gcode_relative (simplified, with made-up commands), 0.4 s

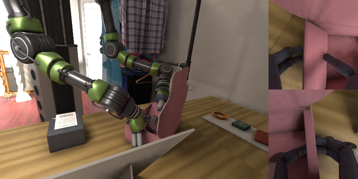R 580 -13 808, 48 1 -88, 2 -100 1, 4, tips 0 -9 128, 12 11 130, -12 12 131. L 552 205 840, 35 -15 -92, -1 -99 16, 46, tips 0 32 131, 12 -31 133, -12 -31 133. Base. Camera 755 -370 1174, -55 77 -32, 80 60 4

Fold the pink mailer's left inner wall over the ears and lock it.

T1 G91 G1 X0.0 Y0.0 Z0.0 A0.0 B0.0 C0.0 S0.0
T2 G91 G1 X11.7 Y1.6 Z-8.6 A0.7 B-6.6 C-0.2 S43.6
T2 M100 (index) 0.0 1.1 -0.9
T2 M100 (middle) 0.0 0.0 -0.9
